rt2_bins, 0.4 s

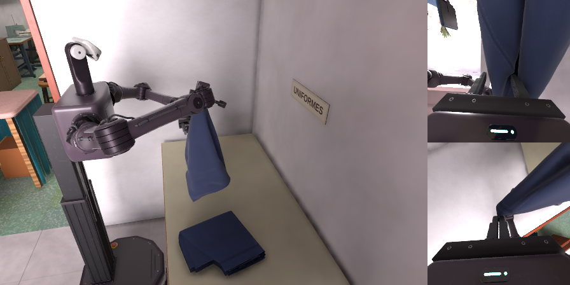R 518 -47 594, -2 95 -30, -34 -29 -90, 2. L 489 -14 399, 2 -100 -6, 100 2 0, 55. Base. Camera 385 -1174 1033, 15 84 -52, 98 -19 -1

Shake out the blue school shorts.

0 128 128 128 128 128 128 253 128 125 123 128 128 128 127 128 128 128
